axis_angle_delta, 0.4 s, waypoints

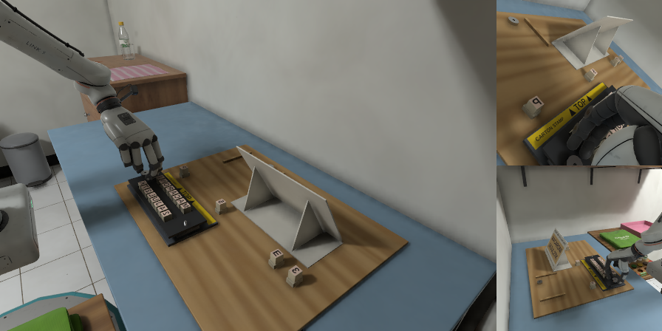R 489 -6 58, -1 0 -100, 33 -94 0, 34, tips 21 39 176, 34 94 178, 9 94 178, -14 58 92, -31 55 84. Base. Camera 295 -808 511, 51 71 -49, 82 -58 0

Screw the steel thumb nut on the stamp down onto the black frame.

position: -0.1 0.1 0.1; rotation: 0.01 -0.02 1.00 29.0; gripper: 3.4; thumb: 0.0 0.0 0.0; index: 0.0 0.0 0.0; middle: 0.0 0.1 0.0; ring: 0.0 0.0 0.2; little: 0.1 0.0 0.1
base: 0.0 0.0 0.0
